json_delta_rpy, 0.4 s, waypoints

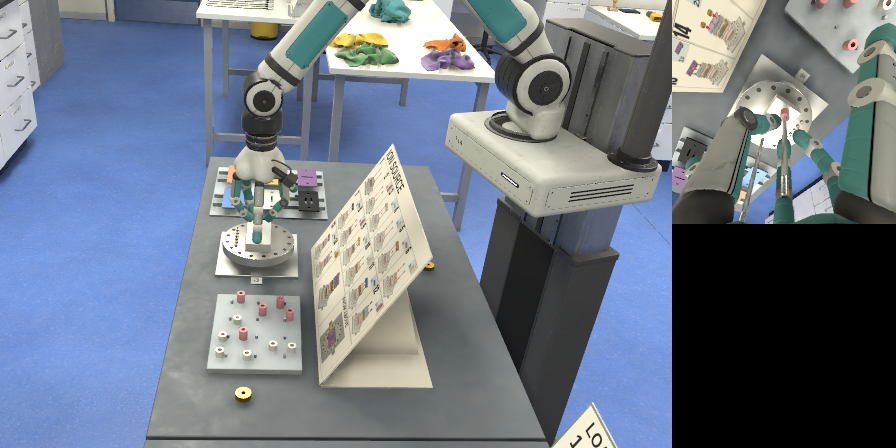R 573 -104 126, 0 0 -100, 81 -59 0, 22, tips 0 -19 146, 112 -36 130, 12 15 147, -11 16 147, -111 -36 131. Base. Camera 911 1027 793, -35 -79 -50, -93 37 8

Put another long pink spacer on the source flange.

{"arm": {"position": {"x": 1.5, "y": 7.2, "z": 90.7}, "thumb": {"thumb_x": 0.0, "thumb_y": 0.2, "thumb_z": 0.1}, "index": {"index_x": 1.3, "index_y": -0.5, "index_z": -0.8}, "middle": {"middle_x": -0.2, "middle_y": -0.2, "middle_z": -0.5}, "ring": {"ring_x": 0.5, "ring_y": -0.7, "ring_z": -0.6}, "little": {"little_x": -2.5, "little_y": -0.9, "little_z": -2.5}}}
